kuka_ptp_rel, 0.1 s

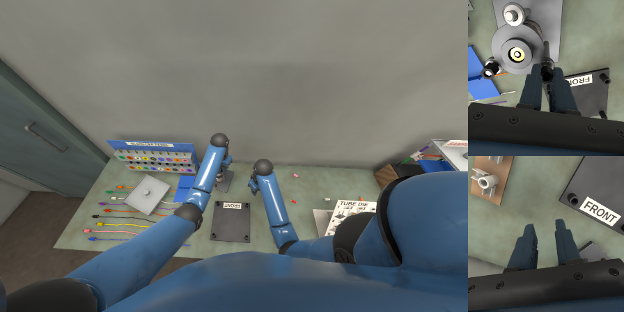R joints -4 -3 115 0 -112 -19, 406 -191 145, 0 0 -100, -40 92 0, 28. L joints -28 30 76 0 -106 170, 545 -34 181, 0 0 -100, -62 -78 0, 16. Torso joints 785. Base. Camera 102 -13 901, 58 -11 -81, -19 -98 0

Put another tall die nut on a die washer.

R: PTP_REL {A1 0.02, A2 0.03, A3 -0.05, A4 0.01, A5 0.01, A6 -0.02}
L: PTP_REL {A1 0.03, A2 0.10, A3 -0.20, A4 0.00, A5 0.08, A6 -0.03}
L: GRIP(7.1)
